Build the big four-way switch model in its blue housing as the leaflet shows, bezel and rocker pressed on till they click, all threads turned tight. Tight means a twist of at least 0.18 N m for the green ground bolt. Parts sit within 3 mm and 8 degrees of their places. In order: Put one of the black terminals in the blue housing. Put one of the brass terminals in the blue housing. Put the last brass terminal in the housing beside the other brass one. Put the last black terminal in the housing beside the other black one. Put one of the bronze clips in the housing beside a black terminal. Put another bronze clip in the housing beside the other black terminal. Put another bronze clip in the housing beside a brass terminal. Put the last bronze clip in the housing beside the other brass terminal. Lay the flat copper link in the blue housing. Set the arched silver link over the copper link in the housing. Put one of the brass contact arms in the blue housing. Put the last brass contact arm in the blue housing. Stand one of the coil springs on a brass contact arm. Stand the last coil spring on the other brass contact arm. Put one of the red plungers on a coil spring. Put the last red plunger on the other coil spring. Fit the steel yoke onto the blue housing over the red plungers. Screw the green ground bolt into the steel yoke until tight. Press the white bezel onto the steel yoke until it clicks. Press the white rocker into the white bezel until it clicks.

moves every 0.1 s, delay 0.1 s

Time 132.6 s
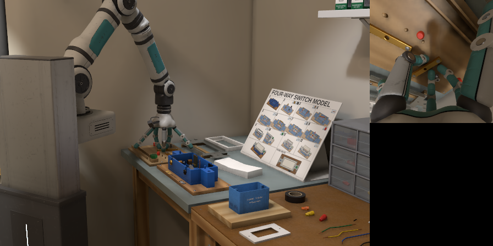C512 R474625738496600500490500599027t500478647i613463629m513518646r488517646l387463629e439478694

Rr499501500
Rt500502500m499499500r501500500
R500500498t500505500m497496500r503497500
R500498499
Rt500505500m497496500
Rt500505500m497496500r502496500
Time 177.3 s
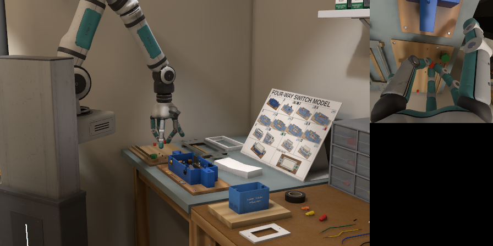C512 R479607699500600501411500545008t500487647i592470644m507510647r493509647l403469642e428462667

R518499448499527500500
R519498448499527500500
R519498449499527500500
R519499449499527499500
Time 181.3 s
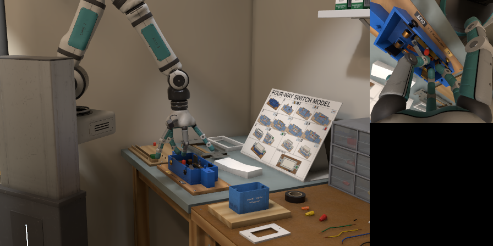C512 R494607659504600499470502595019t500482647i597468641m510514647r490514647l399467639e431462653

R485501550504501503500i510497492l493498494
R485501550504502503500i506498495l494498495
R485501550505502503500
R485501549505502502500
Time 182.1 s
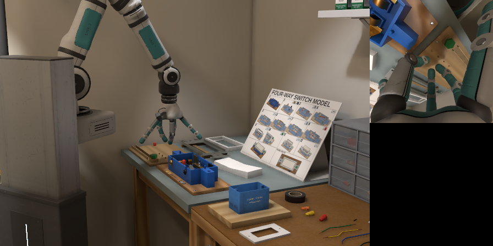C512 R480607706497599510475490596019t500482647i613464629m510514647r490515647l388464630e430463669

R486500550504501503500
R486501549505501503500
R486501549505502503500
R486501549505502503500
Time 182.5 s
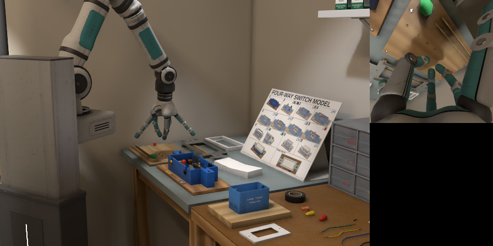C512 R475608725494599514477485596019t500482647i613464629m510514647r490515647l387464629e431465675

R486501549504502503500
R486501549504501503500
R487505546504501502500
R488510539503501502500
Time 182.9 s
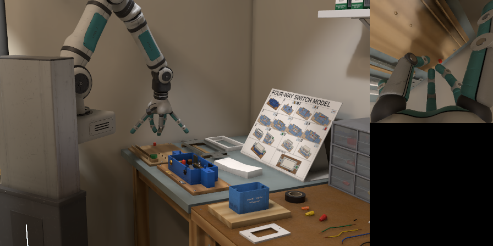C512 R468608747491598519481479596019t500482647i613464629m510514647r490515647l387464629e431469685

R493516523502501501500
R498518507
R501512499
hold
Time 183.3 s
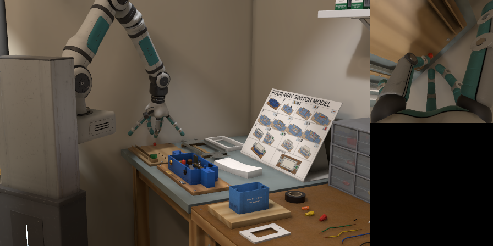C512 R465615758490597521482477596019t500482647i613464629m510514647r490515647l387464629e433474693

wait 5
R500499498
hold
hold
hold
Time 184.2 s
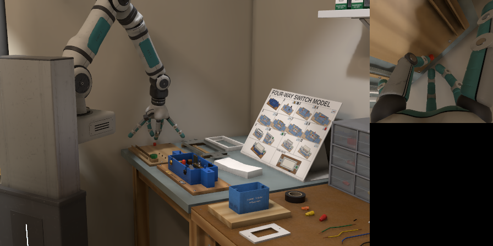C512 R465616758490597522482476595019t500482647i613464629m510514647r490515647l387464629e434475693

R499504503t500499500m501501500r499501500
R497510506
R497514505
R499514501501500500500
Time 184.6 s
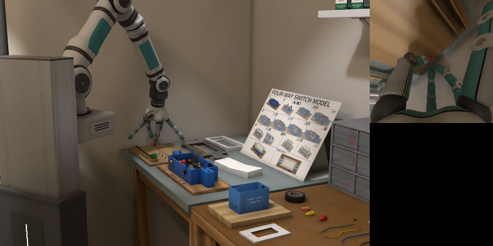C512 R464620760489597522482476596021t500481647i613464629m511515647r489515647l387464629e435477696

R500512499
R500509498
R500505499
hold
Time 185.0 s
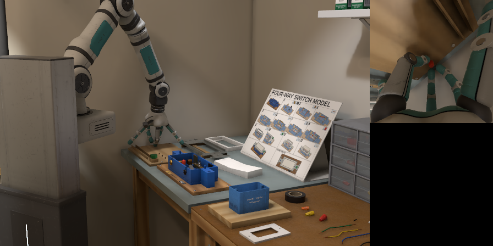C512 R464624760489597523482476595021t500482646i613464629m511515647r489515647l387464629e436479698

hold
Rt500502501m498497500r502497500
R500499499t500504501m497496500r503495500
Rm497496500
Rt500505500m496496499r504495499
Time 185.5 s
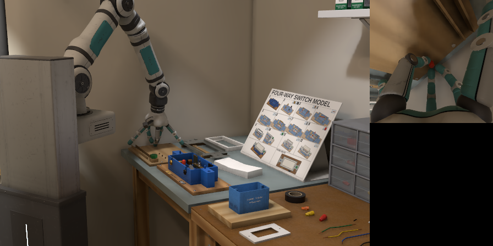C512 R464624760490597523482476595017t500484646i613464629m510513647r490514647l387464629e436480698

Rt500505500m496496500r504495500
Rt500505500m497496500
Rt500502498m499498498r502498498
Rt500505496i497501503m497496496r503496496l504501503
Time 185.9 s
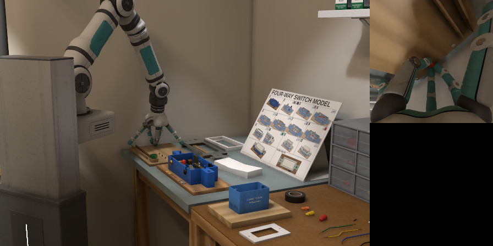C512 R464624760490597523482476595009t500488648i613464629m507510648r493510648l387464629e436480698

Rt500507495i494502505m496495495r504495495l506502505
Rm496496497l506502505
Ri494502505l506502505
Ri494502505r504495497l506502505
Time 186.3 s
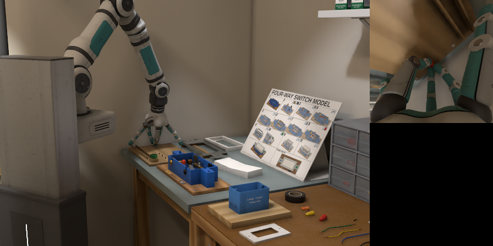C512 R464624760489597523482476595007t500488646i607466634m507509646r493510646l393465634e436480698

Ri494502505l506502505
Ri494502504m496495497l506502504
Ri494502504l506502504
R501497499i495501503l507502504
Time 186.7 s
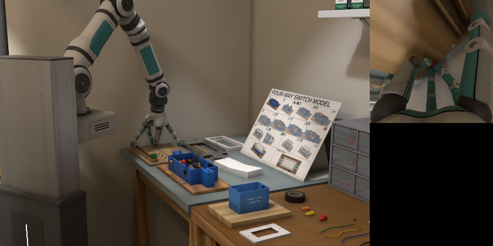C512 R464624760489597523482476595007t500489646i601468639m507510646r493510647l400468639e436480698

R501489499i494502504l507502504
R501479498l507502504
R503467491
R507461481500499500500m496496497l504501502
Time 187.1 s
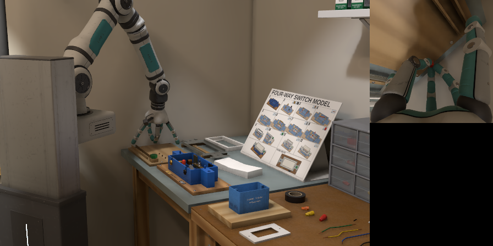C512 R465620760490597523482476595007t500489646i596469642m507510646r493510647l406470643e435477696

R514472467
R520487456500498500500
R523496451
R523498449500498500500
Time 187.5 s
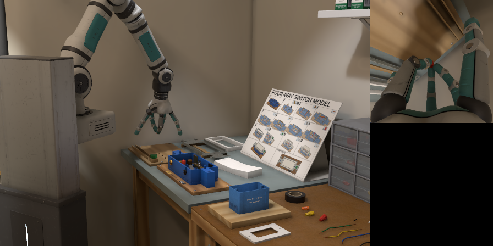C512 R470608747489597523480475595007t500489646i594470643m507510646r493510647l410471645e432469684

R521498449
R521498449499499500500
R522498450499498500500
R522498450499498500500
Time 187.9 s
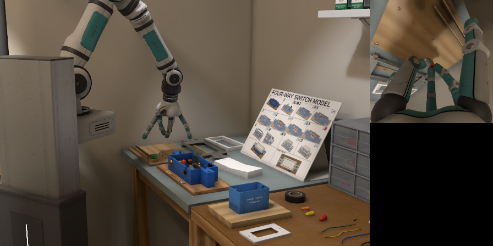C512 R480607725489597523478475594007t500489646i594470643m507510646r493510647l410471645e435467674

R522498450
R522498449499498500500
R521498449
R522499450499499500500
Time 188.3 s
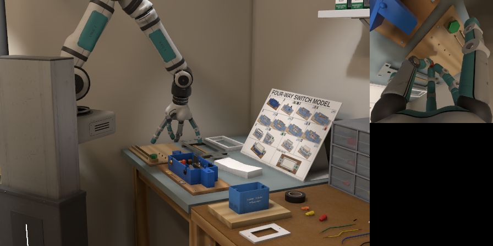C512 R489607704488597523476475594007t500489646i594470643m507510646r493510647l410471645e439466666

R522499450499498500500
R522498450
R522498450499498499500
R522498450
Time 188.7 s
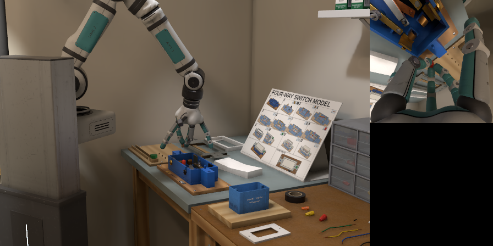C512 R499606682487597522474475593007t500489646i594470643m507510646r493510647l410471645e443467657

R521498451500499500500
R520499455500499500500
R514506468t500506497r505494496
R507511483
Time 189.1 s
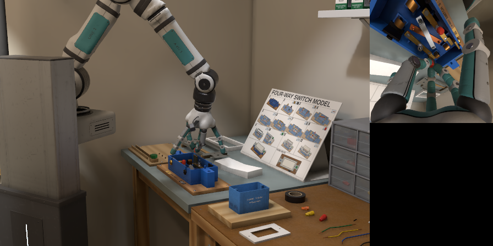C512 R509606659487597522472475592007t500489646i594470643m507510646r493510647l410471645e449471648

R502509495
hold
hold
hold
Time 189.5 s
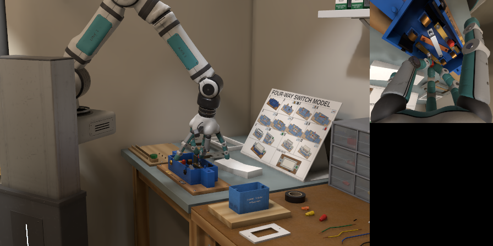C512 R510609657487597522472475593007t500489646i594470643m507510646r493510647l410471645e451472647

R499499499
hold
R499500500499500499500
R498501500499500498500
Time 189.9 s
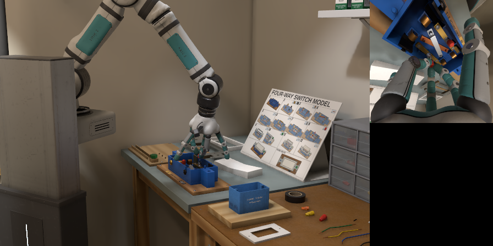C512 R510609657487597522472475593007t500489646i594470643m507510646r493510647l410471645e451472647

R498503500
R499504500
R500504500
R500504500
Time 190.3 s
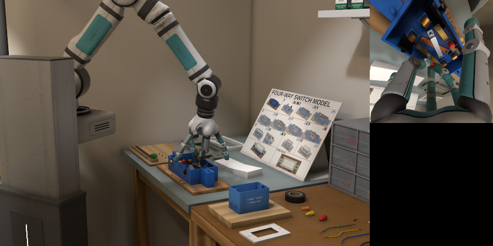C512 R510610657488597521471476593007t500489646i594470643m507510646r493510647l410471645e451472647

R499503500
hold
R499500500
hold
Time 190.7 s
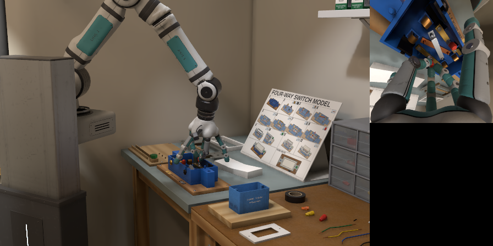C512 R510612657488597521471477593007t500489646i594470643m507510646r493510647l410471645e452473647

hold
hold
hold
R498499500
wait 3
R499500500t500503499m497498499r503497498
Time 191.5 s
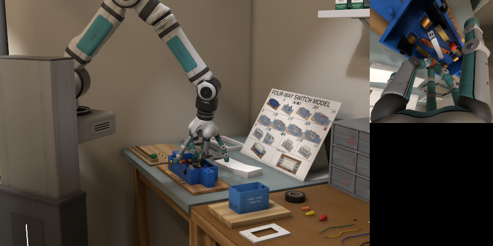C512 R510612657488597521471477593007t500489646i594470643m507510646r493510647l410471645e452473647

Rt500501500m500499500r500499500
Rt500499500m500501500r500501500
Rm501501500r499501500
Rt500499499m501501499
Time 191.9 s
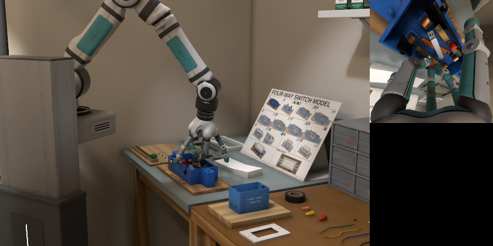C512 R510612657488597521471477593010t500487647i594470643m508510647r492510647l410471645e452473647

R499498500t500499499m501501499r499501499
R499493500t500496500m502503500r498503500
R499487500m502503500r498503500
R499484500i509497494l489496494
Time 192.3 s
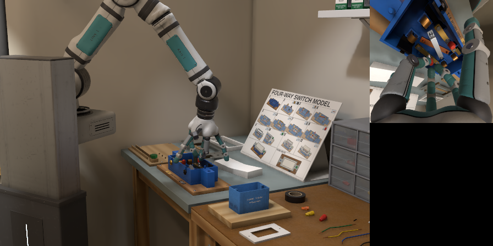C512 R510610657488597521471476593014t500485646i594470643m509512646r491512647l410471645e452472647

R499485500i510496493l487496492
R499490500i510496493l484495489
Ri509497493l486496490
Ri509497493l490497492
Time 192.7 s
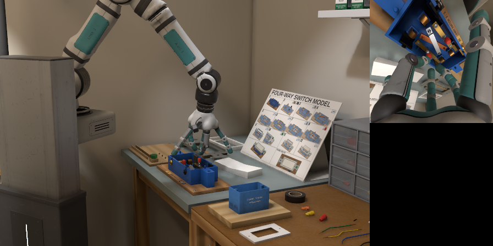C512 R510605657488597521471477593018t500483647i605466636m510514646r490514647l394466635e448470648

Rl494498495
R499500502t500498500i505499496m501501501r499501500l497499497
R500500510t500495500i503499497m503504501r497504500
R501500519499501500500t500492500m505507500r495507500
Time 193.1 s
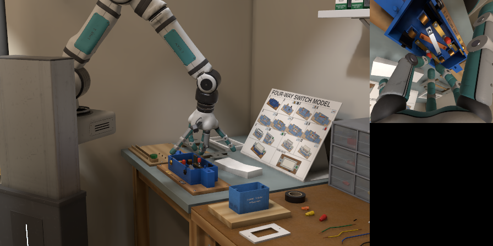C512 R510606658488597521471477593019t500482647i611464631m511514647r489514647l388464630e448470648

R502500528498505500500t500490500m506509500r494509500
R502500533498510501500t500489500m507510500r493510500
R502500535497515502500t500488500m507510500r493510500
R502501536496517502500t500488500m507510500r493510500
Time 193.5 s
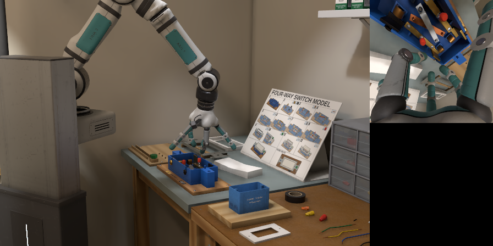C512 R511606670489598519482479596043t500470647i613463629m517524647r483524647l388464629e448470653

R503501536496518501500t500488500m507510500r493510500
R502500535496519501500t500489500m507510500r493510500
R502500535496519501500t500489500m507510500r493510500
R503500535496518501500t500489500m507510500r493510500
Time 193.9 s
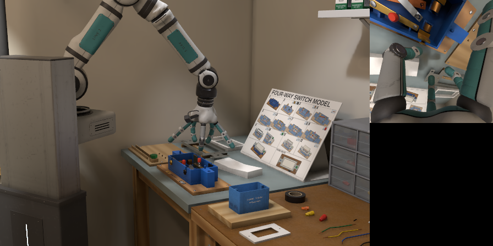C512 R512606686492599515509486599071t500456647i613463629m525535647r475535647l388464629e449471660

R503500535496518501500t500489500m507510500r493510500
R502501535497519501500t500489500m507510500r493510500
R502500535497519501500t500489500m507510500r493510500
R502500535497519500500t500488500m507510500r493510500
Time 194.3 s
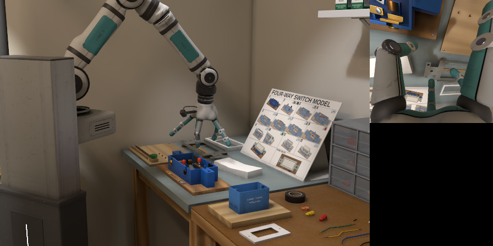C512 R514607701494599511537492593099t500442647i613463629m533547647r467547647l388464629e450473668

R502501535497518500500t500488500m507510500r493510500
R502500534497518500500t500489500m507509500r493509500
R502500534497519500500
R502500535497519499500
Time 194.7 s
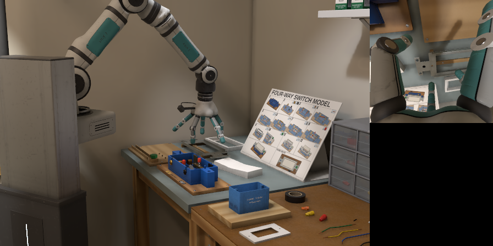C512 R515608717496600507561497579127t500428647i613463629m542558647r458558647l388464629e451476676

R502501535497519499500
R503500535498519499500
R503500534498519499500
R502501534498518499500
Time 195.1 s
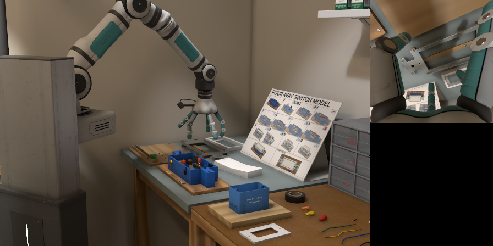C512 R517608732498600503581500559131t500426647i613463629m543560647r457560647l388464629e452481684

R502506532498515499500
R502511528498512499500
R501517516499507499500
R500519505
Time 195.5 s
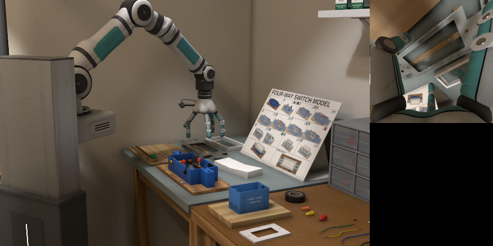C512 R518613746500600499592500540131t500426647i613463629m543560647r457560647l388464629e455489694

R499512499
R500503499501500500500
hold
hold
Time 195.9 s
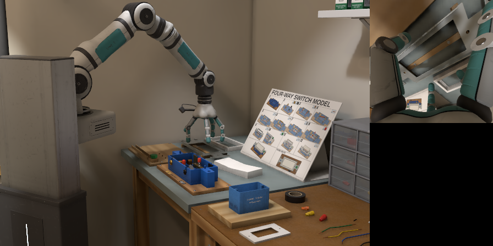C512 R518616746500600500592500540131t500426647i613463629m543560647r457560647l388464629e456491695

hold
R499499499
R499499498
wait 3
R500505499
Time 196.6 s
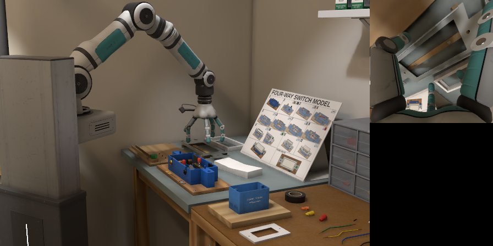C512 R518616745500600500592500540131t500426647i613463629m543560647r457560647l388464629e456491694

R500511499
R500514499
R500513500
R499512499
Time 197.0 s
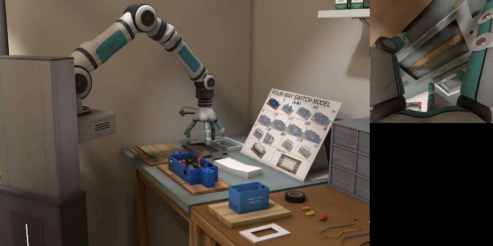C512 R518621745500600500592500540131t500426647i613463629m543560647r457560647l388464629e457493695

R499509499
R499505499
hold
hold
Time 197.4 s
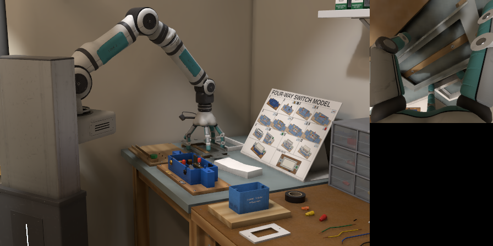C512 R518625745500600500592500540131t500426647i613463629m543560647r457560647l388464629e458496697

hold
Rt500504500m499498500r501498500
Rt500506500m498497500r502497500
Rm498497500
Rm497497500r502497500
Rm497497500r502497500
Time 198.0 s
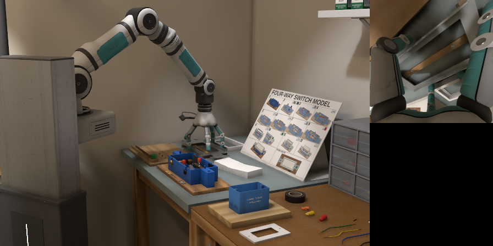C512 R518625745500600500592500540124t500431647i613463629m542557647r458557647l388464629e458496697

Rm497497500r502497500
Rt500502500m498496500r502497500
Rt500503500m498496500r502497500
Rt500503500m498496500r503497500
Rt500504500i499500501r502497500
Rt500516499i496502504m491488500r508488500l503501503
Rt500527497i494502505m485480498r514480498l506502505
R500493499t500530496i494502505m484477497r515478498
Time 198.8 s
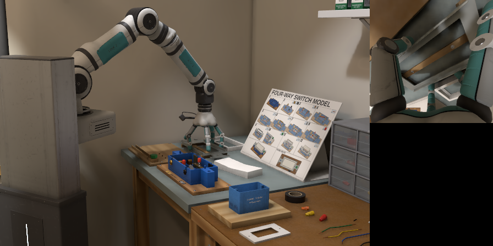C512 R518625745500600500592500540115t500434647i612463630m538553647r461554647l388464630e458496697

R500483499t500532495i494502505m485476496r515476497l506502505
R499470495t500533494i494502505m487475496l506502505
R497458487i494502505m488475496r512477496l506502504
R496461473i494502504m489475496l506502504
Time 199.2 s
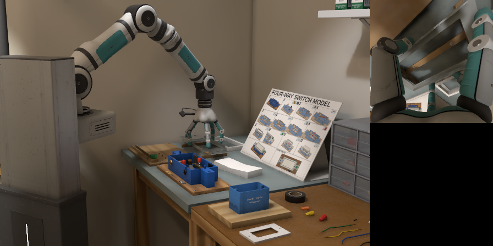C512 R518619745500600500592500540111t500434647i605466636m534552647r465552647l395466636e456492695

R494476457t500532495i494502504r511476497l506502504
R492489447m489474496l507502504
R492494445i495502503r510476497l507502504
R492496444i495501503m490474496l507502504
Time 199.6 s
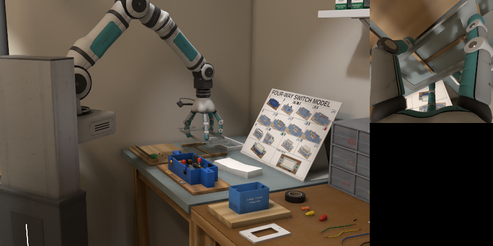C512 R516608728500600500592500540110t500435646i598468641m535552647r465552647l402468641e451480684

R492496444i496501502r509475497l506502503
R491496445
R491495445
R492495444i496501502m491473496
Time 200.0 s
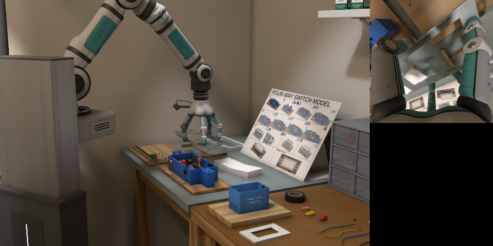C512 R512606704500600501592500540111t500435646i596469642m535552647r465552647l408470643e447472672

R492496444r508474496
R491496445
R491496445i495502502m492473496
R491496445
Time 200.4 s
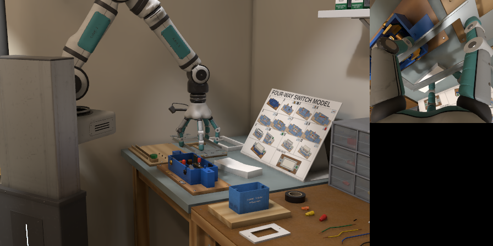C512 R508605678500600501592500540111t500434646i595469642m535551647r464551647l408470643e441466659

R492496445
R493500455i495502503m493472496r507474496
R495507472
R498510488
